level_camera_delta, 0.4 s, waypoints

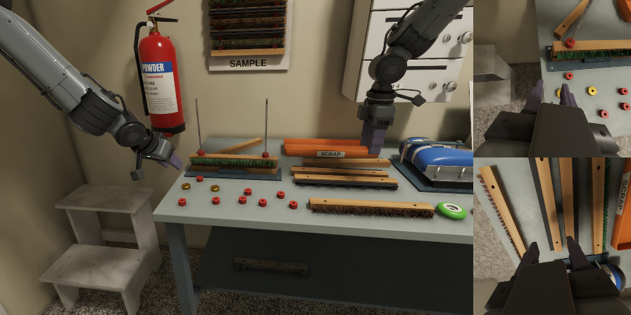R 374 268 649, 0 100 0, 13 0 99, 57. L -205 319 671, 26 74 62, 92 0 -39, 36. Base. Camera 402, -1 41 91, 100 3 0

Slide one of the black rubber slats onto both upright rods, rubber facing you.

R438586508500500499500 L500500500
